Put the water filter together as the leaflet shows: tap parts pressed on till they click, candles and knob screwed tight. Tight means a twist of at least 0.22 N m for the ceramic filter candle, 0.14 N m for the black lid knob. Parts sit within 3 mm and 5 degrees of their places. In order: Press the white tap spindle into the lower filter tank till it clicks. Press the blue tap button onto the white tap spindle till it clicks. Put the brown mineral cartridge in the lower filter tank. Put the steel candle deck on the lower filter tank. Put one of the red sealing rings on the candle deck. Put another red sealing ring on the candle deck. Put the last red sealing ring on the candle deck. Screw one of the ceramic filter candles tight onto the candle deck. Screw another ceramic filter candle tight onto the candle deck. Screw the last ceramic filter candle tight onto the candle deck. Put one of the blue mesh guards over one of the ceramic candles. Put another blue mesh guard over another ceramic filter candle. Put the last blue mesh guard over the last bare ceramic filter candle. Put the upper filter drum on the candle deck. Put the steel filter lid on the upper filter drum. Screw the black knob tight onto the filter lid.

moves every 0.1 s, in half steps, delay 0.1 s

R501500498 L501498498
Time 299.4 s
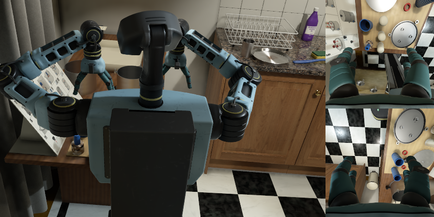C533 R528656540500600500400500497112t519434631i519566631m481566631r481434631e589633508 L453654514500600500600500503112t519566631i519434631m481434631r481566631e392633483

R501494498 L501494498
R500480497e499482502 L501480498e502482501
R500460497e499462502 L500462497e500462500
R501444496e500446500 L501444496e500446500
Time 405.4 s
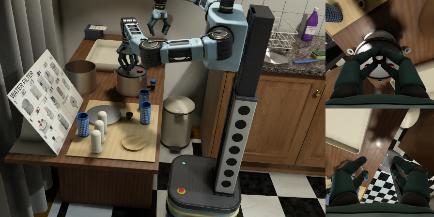C533 R514660697500600499593500537055t518464631i519536631m481536631r481464631e576619740 L476683626500600500413500549004t519508631i519488631m481488631r481510631e505632555

L502500494
hold
hold
L501498496
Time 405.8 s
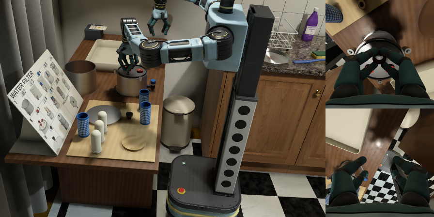C533 R514660697500600499593500537055t518464631i519536631m481536631r481464631e576619740 L476683626500600500413500549004t519508631i519489631m481488631r481510631e505632554

hold
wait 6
Li501506498m501505499r501494498
L501502498
L503510500
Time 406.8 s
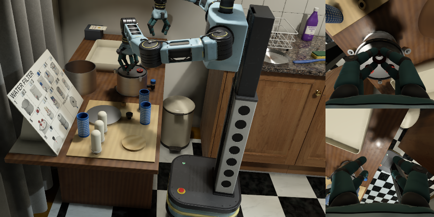C533 R514660697500600499593500537055t518464631i519536631m481536631r481464631e576619740 L476683625500600500413500549004t519508631i519489631m481488631r481510631e505632554

L503518500i501507498m501506498r501494498
L504522498i501507498m501506498r501494498
L504524498i501507497m501506497r501494497
L503526497
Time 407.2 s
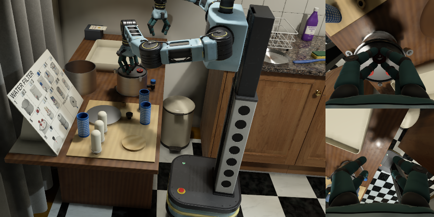C533 R514660697500600499593500537055t518464631i519536631m481536631r481464631e576619740 L476686626500600500413500549004t519508631i519489631m481488632r481510631e505633554

L503522497
L503514497i501506497m501505498r501494497
L501506498
hold
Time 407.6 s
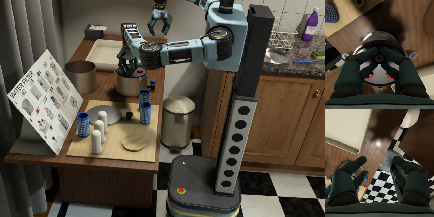C533 R514660697500600499593500537055t518464631i519536631m481536631r481464631e576619740 L477690626500600500413500549003t519508631i519489631m481488631r481510631e506634554

hold
Li501505498m501504499r501495498
Lt500499500i500502500m500502500r500498500
Lt500501500i500499500m500499500r500501500
Lt500503500i500497500m500497500r500503500
Lt500505500i500495500m500495500r500505500
Lt500512500i500490500m500490500r500510500
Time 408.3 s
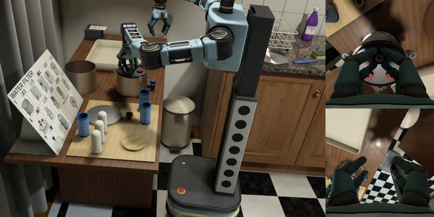C533 R514660697500600499593500537055t518464631i519536631m481536631r481464631e576619740 L476690626500600500413500549007t519510631i519486631m481487631r481512631e506634555

Lt500513500i500489500m500489500r500510500
Lt499512500i500489500m500489500
L503498497t499508500i500492500r500504500
L503478497t500503500i500499500m500499500r500501500
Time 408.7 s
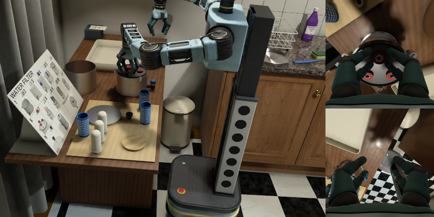C533 R514660697500600499593500537055t518464631i519536631m481536631r481464631e576619740 L476690626500600500413500549031t518523631i519476631m481476631r481521631e506634555

L501456493500498500500t500497499i500505499m500505499r500496499
L494442464500490500500t500494499i500508499m500508499r500494499
L488442427500482500500
L481456389500474500500t500499500i500502500m500502500r500499500
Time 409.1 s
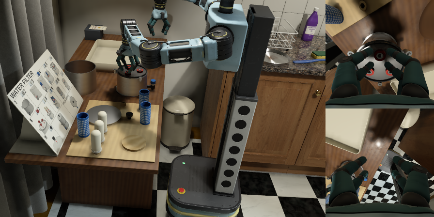C533 R514660697500600499593500537055t518464631i519536631m481536631r481464631e576619740 L476683623500600500411500546026t518521630i519479630m481480630r481518630e505632553

L476470364500468500500t500505501i500496501m500495501r500506501
L473486349498464499500t500508501i500492501m500491501r500511501
L471494342498462499500i500492501r500510501
L471502339498460499500
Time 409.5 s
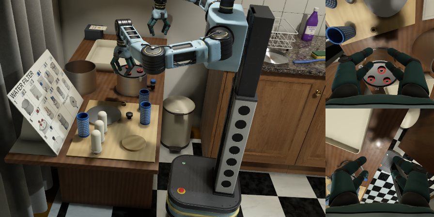C533 R514660697500600499593500537055t518464631i519536631m481536631r481464631e576619740 L471679602499600501405499530033t518525631i519476631m481476631r481523631e507630537

L471504336498460499500m500497500
L471506336498460499500
L471508334498460499500
L469508335499460502500
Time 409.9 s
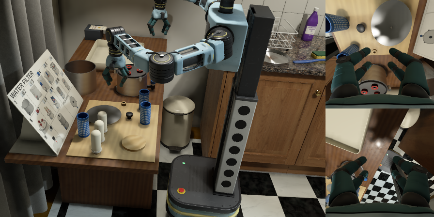C533 R514660697500600499593500537055t518464631i519536631m481536631r481464631e576619740 L466679579500600501401500510039t518528631i519473631m481472631r481527631e515630519

L470508338499460502500
L472508345499462502500
L475508356498464499500
L480506381497470500500
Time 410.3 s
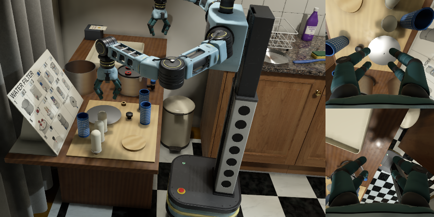C533 R514660697500600499593500537055t518464631i519536631m481536631r481464631e576619740 L460681549500600501401500485039t518528631i519472631m481472631r481528631e524629508

L485504409497478500500
L491502445499486502500
L496500473
hold
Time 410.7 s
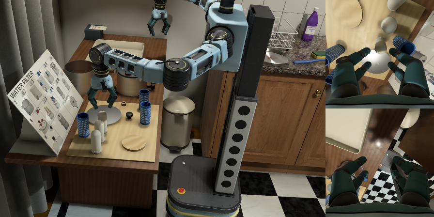C533 R514660697500600500593500537055t518464631i519536631m481536631r481464631e576619740 L457682535500600500404500473039t518528631i519472631m481472631r481528631e527628504

hold
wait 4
L503498503
hold
hold
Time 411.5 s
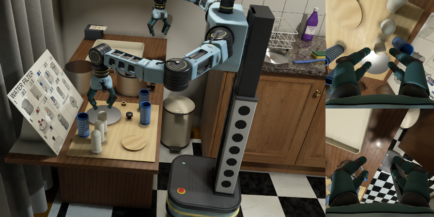C533 R514660697500600500593500537055t518464631i519536631m481536631r481464631e576619740 L457682534500600500404500472039t518528631i519472631m481472631r481528631e528628504

hold
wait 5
L501522498t500498500i500502500m500502500r500498500
L501544498500502500500t500497500i500505499m500505499r500494499
L501564498t501500500i500501500m500501500r500499500
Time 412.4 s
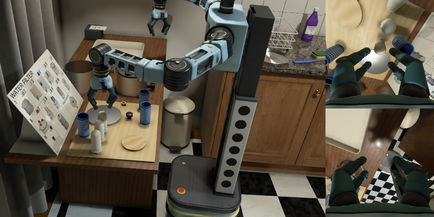C533 R514660697500600500593500537055t518464631i519536631m481536631r481464631e576619740 L457682534499600500404499472039t518527631i519473631m481472631r481527631e528628504

L501570498t501500500m500501500
L501564498500500500500
L503550500r500501500
L503530500t499500500
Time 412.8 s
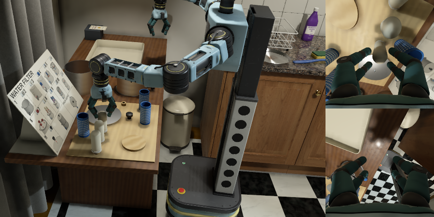C533 R514660697500600500593500537055t518464631i519536631m481536631r481464631e576619740 L457693534500600500404500473036t519526631i519474631m481474631r481526631e527632505

L502514501
hold
Lt500496500i500505500m500504500r500495500
hold
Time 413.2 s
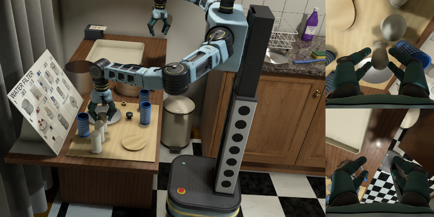C533 R514660697500600500593500537055t518464631i519536631m481536631r481464631e576619740 L457697534500600500404500473036t518526631i519474631m481474631r481526631e527633505

Lt500496500i500505500m500504500r500495500
Lt500496500i500505500m500504500r500495500
Lt500496500i500505500m500504500r500495500
Lt500496500i500505500m500504500r500495500
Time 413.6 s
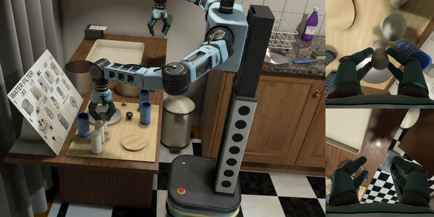C533 R514660697500600500593500537055t518464631i519536631m481536631r481464631e576619740 L457697534500600500404500473027t518522631i519479631m481478631r481521631e527633505

Lt500496500i500505500m500504500r500495500
Lt500496500i500501500m500504500r500501500
Lt501500500i500502499m500501500r500498499
Lt500496499i500508497m500506498r500492497
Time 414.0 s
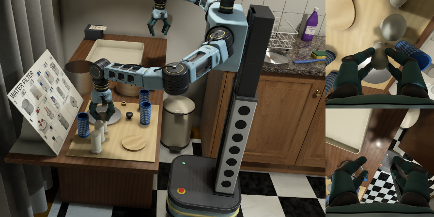C533 R514660697500600500593500537055t518464631i519536631m481536631r481464631e576619740 L457697534500600500404500473020t518518631i519482632m481482631r481518631e527633505

Lt500493497i500514495m500512496r500485495
Li500512496m500511496r500487496
hold
Li500512496
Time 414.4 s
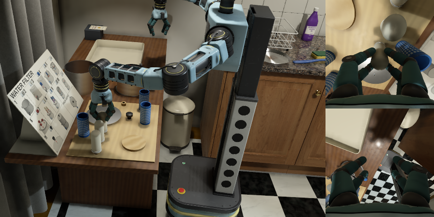C533 R514660697500600500593500537055t518464631i519536631m481536631r481464631e576619740 L457697534500600500404500473016t519516630i519484631m481484631r481516631e527633505

Lm500511496
L503486500t500494498r500488496
L503464500i500512495r500488495e497480497
L506442518500494500500i500513495r500487495e496478499
L510430550500484500500t499493497m500512495e486476507
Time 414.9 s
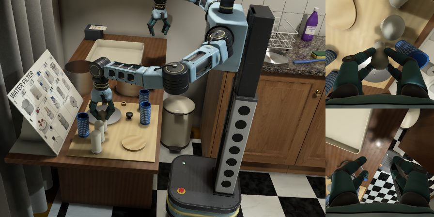C533 R514660697500600500593500537055t518464631i519536631m481536631r481464631e576619740 L457694534500600500404500473016t519516630i519484631m481484631r481516631e527632505

L515430584500474500500i500514495m500513495r500486495e483486514
L519438608500466500500t500491497i500515494m500514494r500485494
L522446623500462500500
L524450636501458498500
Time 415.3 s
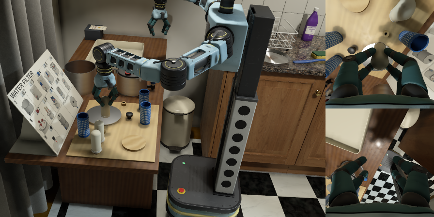C533 R514660697500600500593500537055t518464631i519536631m481536631r481464631e576619740 L459684547500600500409499459015t519516630i519485631m481484630r481515631e525629506

L526456645501454498500
L528458652501452498500
L528460652500452500500
L528462652500452500500
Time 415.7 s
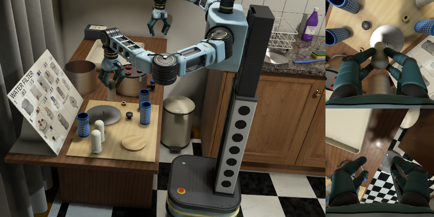C533 R514660697500600500593500537055t518464631i519536631m481536631r481464631e576619740 L463677571500600500423500437015t519515630i519485631m481484630r481515631e518629515

L528466652502450501500
L528466655503450500500
L530468654503450500500
L530468654503450500500
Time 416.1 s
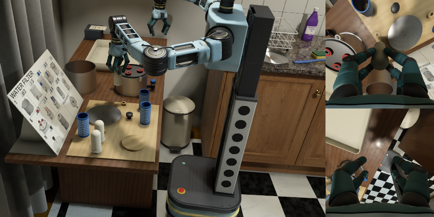C533 R514660697500600500593500537055t518464631i519536631m481536631r481464631e576619740 L467672593500600499440499420014t519515630i519485631m481484630r481515631e509628531

L528470652502452501500
L530474651502452501500
L528478644502454501500
L527484633502456501500
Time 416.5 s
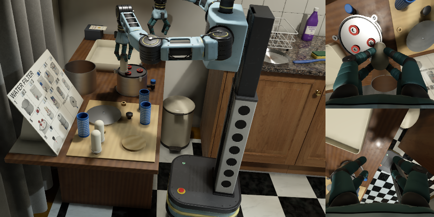C533 R514660697500600500593500537055t518464631i519536631m481536631r481464631e576619740 L472667619500600499465500406014t519515630i519485631m481485630r481515631e505626551

L522492610502464501500
L517502585502472501500t499493498i501515494m501513495r501484494
L512508554502482501500
L506506526
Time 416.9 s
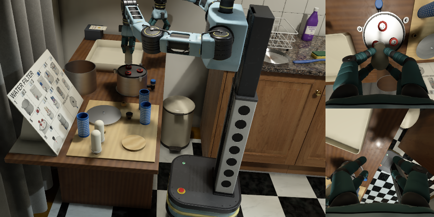C533 R514660697500600499593500537055t518464631i519536631m481536631r481464631e576619740 L476666641501600499488499401014t519515630i519485631m481485630r481515631e506624570

Lt499493497i501515494m501513495r501485494
L501500498502498501500i501515494m501513495r501485494
Li501515494m501513495r501485494
Li501515494m501513495r501485494
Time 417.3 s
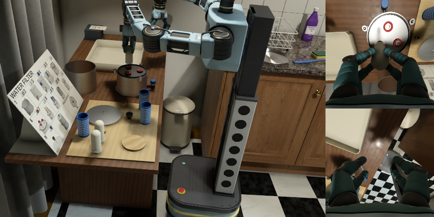C533 R514660697500600499593500537055t518464631i519536631m481536631r481464631e576619740 L476666643500600500491500400014t519515630i519485631m481485630r481515631e507624574

Li501515494m501513495r501485494
Li501515494m501513495r501485494
Li501515494m501513495r501485494
Li501515494m501513495r501485494
Li502515494m502513495r502485494
Li502515494m502513495r502485494
L501504498500490500500i502515494m502513495r502485494
L500514497502478501500i502515494m502513495r502485494
L500520497502476501500i502515494m502513495r502485494
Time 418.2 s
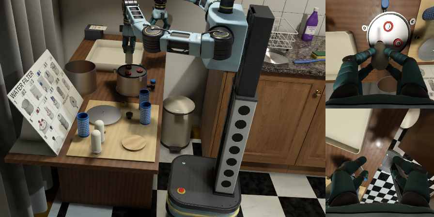C533 R514660697500600499593500537055t518464631i519536631m481536631r481464631e576619740 L476667643500600500492500400014t519515630i519485631m481485630r481515631e507624573

L500520497i502515494m502513495r502485494
L500516497500492500500i502515494m502513495r502485494
L503510497i502515494m502513495r502485494
L503506497i502515494m502513495r502485494
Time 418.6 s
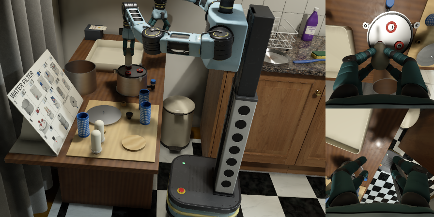C533 R514660697500600499593500537055t518464631i519536631m481536631r481464631e576619740 L476670643500600500503500400014t519515630i519485631m481485630r481515631e507626573

Li502515494m502513495r502485494
Li502514494m502513495r502485494
Li502514494m502513495r502485494
Li502515494m502513495r502485494
Li502514494m502513495r502485494
L503500497500522500500i502514494m502513495r502485494
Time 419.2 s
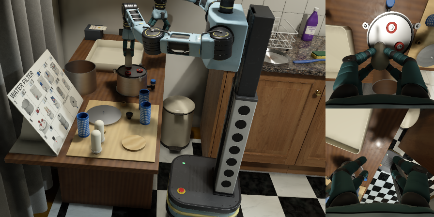C533 R514660697500600499593500537055t518464631i519536631m481536631r481464631e576619740 L476671643500600500503500400014t519515630i519485631m481485630r481515631e507626573

L503500497500568500500i502514494m502513495r502485494
L503500497500612500500i502515494m502513495r502485494
L503500497500640500500i502515494m502513495r502485494
L503500497500650500500i502515494m502513495r502485494
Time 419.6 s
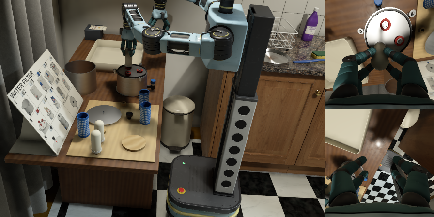C533 R514660697500600499593500537055t518464631i519536631m481536631r481464631e576619740 L476671643500600500464500407014t519515630i519485631m481485630r481515631e507625573

L501500498500654500500i502515494m502513495r502485494
L501500498500656500500i502514494m502513495r502485494
L501500498500656500500i502515494m502513495r502485494
L501500498500654500500i502515494m502513495r502485494
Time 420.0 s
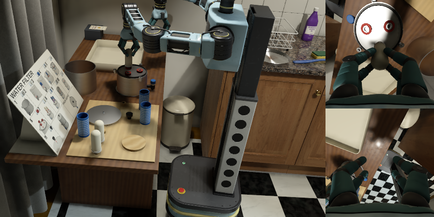C533 R514660697500600499593500537055t518464631i519536631m481536631r481464631e576619740 L476671643500600500405500468014t519515630i519485631m481485630r481515631e507624573

L501500498502654501500t498493498i502515494m502513495r502485493
L503500497502654501500i502515494m502513495r502485493
L503500497502656501500i503515494m503514495r503485494
L501500498499654502500i503514494m503514495r503485494
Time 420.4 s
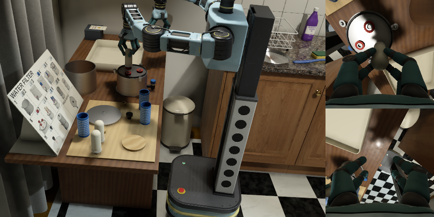C533 R514660697500600499593500537055t518464631i519536631m481536631r481464631e576619740 L476671643500600500415500552014t519515630i519485630m481485630r481515630e506623572

L501500498499654502500i503514494m503513495r503485494
L501500498499654502500i503514494m503514495r503485494
L501500498500656500500i503515494m503514495r503485494
L501500498500656500500i503515494m503514495r503485494
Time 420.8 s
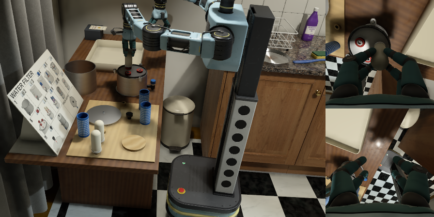C533 R514660697500600499593500537055t518464631i519536631m481536631r481464631e576619740 L476671643500600500486500599014t519515630i519485630m481484630r481515630e506622573

L503500497502654501500i503515494m503514495r503485494
L503500497502654501500i503514494m503514495r503485494
L503500497500654500500i503514494m503514495r503485494
L501500498500654500500i503515494m503514495r503485494
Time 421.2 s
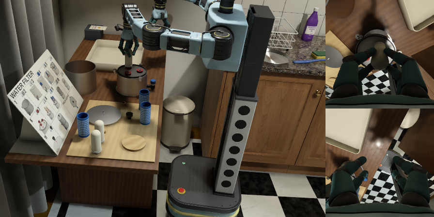C533 R514660697500600499593500537055t518464631i519536631m481536631r481464631e576619740 L476671643499600500568500573014t519515630i519485630m481484630r481515630e506621572

L501500498500654500500i503514494m503514495r503485494
L503500497500654500500i503514494m503514494r503485493
L503500497500656500500i503514494m503514494r503485493
L503500497500656500500i503514494m503514494r503485493
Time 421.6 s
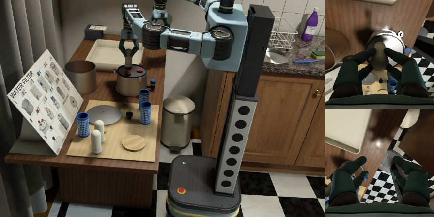C533 R514660697500600499593500537055t518464631i519536631m481536631r481464631e576619740 L476671643500600500600500495014t519515630i519485630m481485630r481515630e506620572

L503500497500654500500i503514494m503514494r503485494
L503500497500632500500t500496499i502508497m502508497r502491497
L503500497500586500500t500499500i500501500m500501500r500499500
Lt500502500i500498500m500498500r500502500
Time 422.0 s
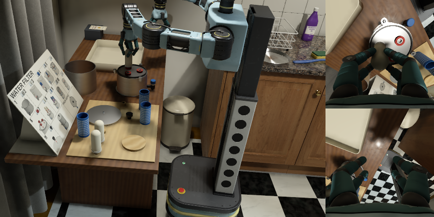C533 R514660697500600499593500537055t518464631i519536631m481536631r481464631e576619740 L476671643500600500564500423015t519515630i519485631m481484630r481515630e506620572

L501500498500514500500t499504500i500496500m500496500r500504500
Lt499507500i500493500m500494500r500507500
Lt499508500i500492500m500493500r500508500
Lt500507500r500507500
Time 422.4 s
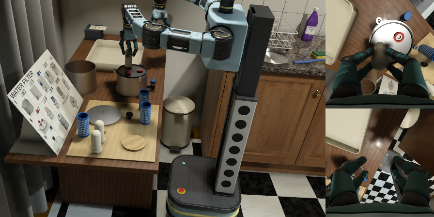C533 R514660697500600499593500537055t518464631i519536631m481536631r481464631e576619740 L476671643500600500555500416022t518519630i519481631m481481630r481519631e506620572

Lt500502500i500497500m500498500r500503500
L503498497500478500500
L503498497500432500500r500499500
L503498497500388500500
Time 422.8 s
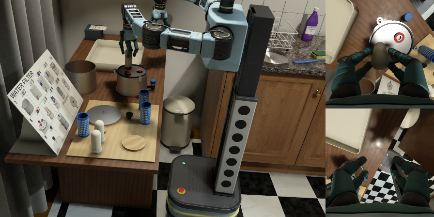C533 R514660697500600499593500537055t518464631i519536631m481536631r481464631e576619740 L476672643500600500560500420033t518524630i519476631m481476630r481525631e506620572

L503498497500360500500
L503498497500350500500e502508504
L503498497500348500500t500500501m500500501
L503500497500346500500
